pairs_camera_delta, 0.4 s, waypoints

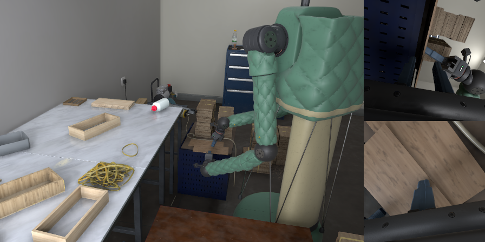R 231 178 2254, -30 78 54, 60 -29 75, 0. L 194 238 2138, 16 -37 92, 2 -93 -37, 35. Camera 1426, 3 -93 -37

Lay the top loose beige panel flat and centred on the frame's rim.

R: position x=+1 y=+2 z=+1 rotation rx=-0.2 ry=+0.0 rz=-0.1 | L: position x=+2 y=-4 z=+15 rotation rx=-0.1 ry=+0.5 rz=+0.2 grip=-5
